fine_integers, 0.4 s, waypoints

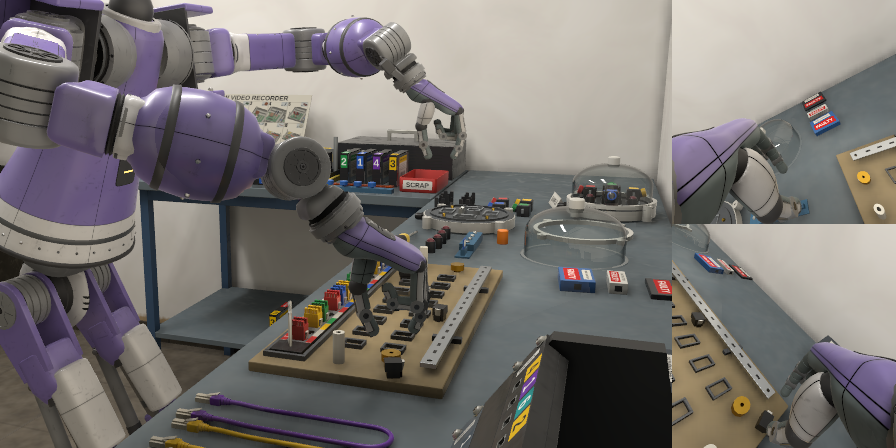R 580 -255 80, 5 3 -100, 93 37 5, 20, tips 15 22 124, 15 71 125, 6 43 74, -10 40 66. L 516 319 219, 0 0 -100, -97 -25 0, 19, tips 15 -23 125, 15 -70 125, 6 -43 74, -10 -40 66. Base. Camera 797 -1075 384, -32 92 -21, 94 33 0
58015,-25495,7987,17434,25837,785,1995,1499,2236,12386,1540,7122,12518,646,4338,7392,-983,4021,6595,51615,31932,21917,-24844,19217,-79,1925,1486,-2258,12458,1549,-7050,12508,647,-4317,7391,-985,-4042,6557,0,0,0

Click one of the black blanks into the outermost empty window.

58178,-25610,4259,17958,25383,710,1978,1505,2339,12387,1538,7013,12515,643,4353,7360,-983,4021,6605,51621,31924,21915,-24844,19220,-79,1909,1507,-2287,12416,1544,-7034,12504,642,-4389,7339,-990,-4107,6492,12,3,1
